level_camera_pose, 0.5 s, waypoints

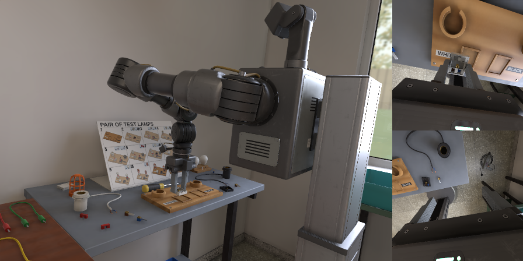R 300 154 1296, 0 100 0, 67 0 74, 110. L -34 337 951, 0 100 0, 68 0 73, 39. Base. Camera 403, 1 12 99, 100 -9 0
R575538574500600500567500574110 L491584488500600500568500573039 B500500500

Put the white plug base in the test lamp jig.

L495589494500600500569500573000
